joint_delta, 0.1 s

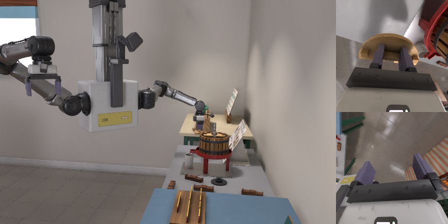R joints -1 125 19 102 129 -97 21, 381 -441 616, 0 0 -100, 0 -100 0, 94. L joints 81 139 -107 93 96 -67 10, -46 751 239, 0 1 -100, 85 -53 0, 37. Torso joints 386. Base. Camera 1588 -718 749, -80 57 -18, 58 81 2

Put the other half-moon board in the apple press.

L458497583559518450369491 B500500500
